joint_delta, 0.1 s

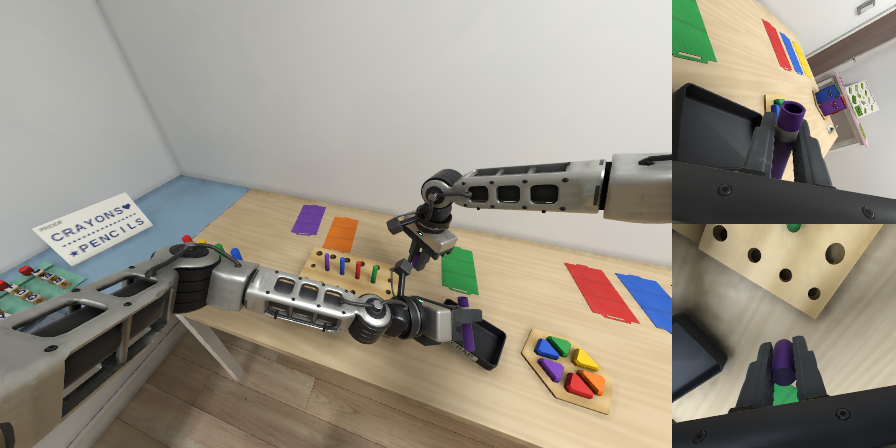R joints 97 29 -119 83 -80 66 -71, 502 -162 86, 0 1 -100, 86 51 0, 18. L joints 62 8 -104 95 -27 -18 -43, 360 -227 111, 25 -94 -24, -64 -35 69, 17. Torso joints 432. Base. Head 5 40. Camera 124 7 514, 76 6 -64, 8 -100 0

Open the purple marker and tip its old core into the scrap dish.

R452490478461481457457482 L456433532422507563529483 B500500500
